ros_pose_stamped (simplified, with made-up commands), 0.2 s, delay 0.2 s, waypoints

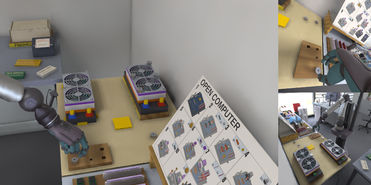R 404 -158 67, 0 0 -100, 82 -57 0, 34, tips 15 22 125, 24 72 126, 6 72 125, -10 40 66, -21 39 59. Base. Camera 245 -1001 848, 36 76 -54, 91 -41 2
pose: {position: {x: 0.4044, y: -0.1580, z: 0.0665}, orientation: {x: 0.885, y: 0.465, z: -0.001, w: 0.001}}
gripper: {position: 0.0344}
thumb: {thumb_x: 0.0152, thumb_y: 0.0223, thumb_z: 0.1246}
index: {index_x: 0.0239, index_y: 0.0717, index_z: 0.1257}
middle: {middle_x: 0.0061, middle_y: 0.0716, middle_z: 0.1254}
ring: {ring_x: -0.0100, ring_y: 0.0402, ring_z: 0.0656}
little: {little_x: -0.0208, little_y: 0.0390, little_z: 0.0594}
base: {forward: 0.0000, left: 0.0000, turn_left: 0.000}

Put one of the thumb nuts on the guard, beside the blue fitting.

pose: {position: {x: 0.4048, y: -0.1577, z: 0.0623}, orientation: {x: 0.885, y: 0.466, z: -0.002, w: 0.001}}
gripper: {position: 0.0343}
thumb: {thumb_x: 0.0153, thumb_y: 0.0223, thumb_z: 0.1247}
index: {index_x: 0.0239, index_y: 0.0716, index_z: 0.1257}
middle: {middle_x: 0.0061, middle_y: 0.0718, middle_z: 0.1256}
ring: {ring_x: -0.0101, ring_y: 0.0403, ring_z: 0.0663}
little: {little_x: -0.0210, little_y: 0.0387, little_z: 0.0592}
base: {forward: -0.0006, left: -0.0001, turn_left: 0.000}
